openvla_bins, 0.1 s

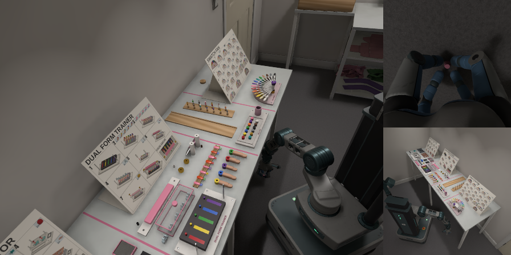R 571 366 2016, 10 73 68, -96 25 -13, 28, tips 0 -24 157, 23 0 157, 0 23 157, -23 0 157. Base. Camera 1721, -10 -73 -68

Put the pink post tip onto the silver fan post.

128 129 129 128 128 128 45 128 128 128 128 128 128 128 128 128 128 128 128 128 128 128
